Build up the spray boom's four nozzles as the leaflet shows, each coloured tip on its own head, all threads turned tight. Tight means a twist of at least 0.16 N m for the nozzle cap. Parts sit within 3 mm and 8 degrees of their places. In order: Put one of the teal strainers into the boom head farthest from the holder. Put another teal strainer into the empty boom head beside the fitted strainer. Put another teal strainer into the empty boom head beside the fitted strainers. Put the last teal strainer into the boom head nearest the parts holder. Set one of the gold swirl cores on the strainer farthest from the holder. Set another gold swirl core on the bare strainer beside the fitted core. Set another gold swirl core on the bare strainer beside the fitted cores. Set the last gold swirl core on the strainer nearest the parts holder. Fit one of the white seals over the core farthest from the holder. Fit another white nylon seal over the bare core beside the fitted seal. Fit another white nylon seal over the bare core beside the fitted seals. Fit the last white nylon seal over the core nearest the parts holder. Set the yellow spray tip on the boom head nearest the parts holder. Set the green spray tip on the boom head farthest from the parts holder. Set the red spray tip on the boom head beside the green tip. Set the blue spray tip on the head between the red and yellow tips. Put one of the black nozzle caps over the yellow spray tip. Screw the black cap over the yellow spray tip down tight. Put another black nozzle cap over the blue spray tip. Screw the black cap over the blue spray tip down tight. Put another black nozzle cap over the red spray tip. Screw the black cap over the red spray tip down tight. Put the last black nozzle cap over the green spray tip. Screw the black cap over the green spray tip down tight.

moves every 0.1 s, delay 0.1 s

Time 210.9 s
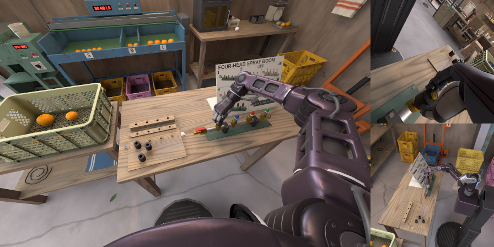C552 R542617349500600500416500446023t512521604i520557605m505557605r492534553l482533548e585557306 E491552

R500499499501540500500t502512497i499493499m500493498r500500498l501500498
R500499499501553500500t502515496i499492498m500492497r500500498
R500500499500556500500t502517496i499491498m500491497r500500498l500500498e531491468
R500500499500551500500t503518494i499490497m500490496r500500498l500500498
R500500499500545500500r499500498
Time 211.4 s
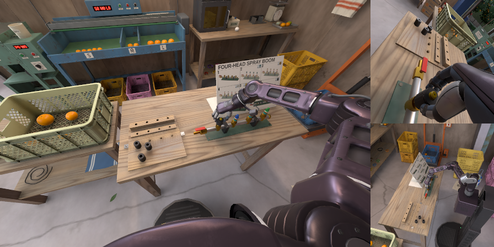C552 R542616349501600500402501519023t512522604i520557605m506557605r492534550l482533546e596552296 E491552

R500500499501541500500m499489496l500501498
R500500499501539500500t503518495r500501498e507490490
R499500498500537501500
R499500498500535501500
R499500499500539500500
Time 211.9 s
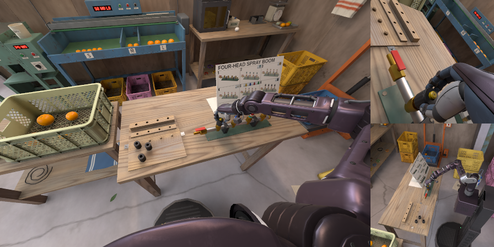C552 R542617349500600499437501578023t513522604i520557605m505557605r492534548l482534543e602548289 E491552

R499500499500545499500i498489497r499501499l500501499e494504509
R499500499501550499500
R499499499501554499500
R499499499501547500500t501509498i499495499m500495499e478503526
R499499499501529500500t500501500i501500500m500501500r501500500l500499501
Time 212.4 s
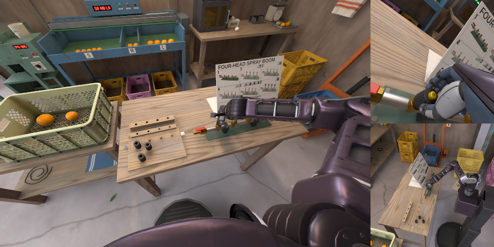C552 R542617349500600499524501597023t514521604i520557605m505556605r491535547l482535543e595551297 E491552

R500499499501500499500t500498500i500502500m500502500e499496502
R500500499500470499500t500497500i500504500m500504500
R500500499499451500500t500496500i500505500m500504500
R500500499499447500500i500503500r500499501
R499499499500450500500m500502500r499500503l501499502
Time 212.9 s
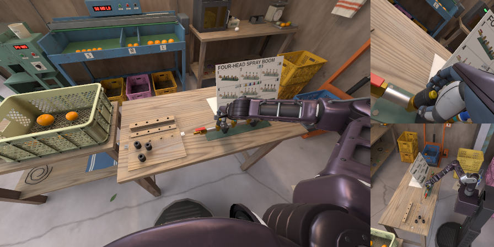C552 R542617349501600499485501599032t513517604i520562605m505561605r492535547l482534543e598550293 E491552

R498499500501456501500r499499503l501499504
R499498501501463501500r500499505
R500498501501466500500
R500499500500465500500r500500502l500500501e497507505
R499500500500463500500r500500502l500500501
